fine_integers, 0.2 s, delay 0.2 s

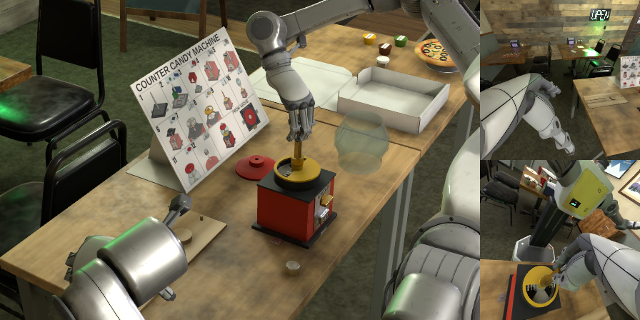R 542 -240 246, -5 0 -100, -85 52 4, 8, tips 16 38 134, 25 61 135, 7 63 135, -11 58 131. L 444 449 392, 8 -54 -84, -99 -14 0, 104, tips 9 10 133, 25 -112 135, 6 -113 135, -11 -113 131. Base. Camera -109 1046 1092, 45 -71 -54, -85 -53 0
54249,-24048,24627,15126,-27049,-338,803,1650,3791,13380,2462,6125,13535,653,6303,13462,-1092,5794,13134,44351,44878,39204,20368,-17723,6055,10370,876,994,13308,2491,-11244,13485,649,-11260,13530,-1138,-11327,13128,0,0,0

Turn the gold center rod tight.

54070,-24097,24567,1942,-31183,-736,0,1738,5432,12805,2302,5267,13162,643,5928,13277,-1093,5788,13135,44281,44896,39239,20370,-17727,6058,10370,877,987,13311,2493,-11249,13484,649,-11251,13532,-1138,-11326,13128,1,14,1
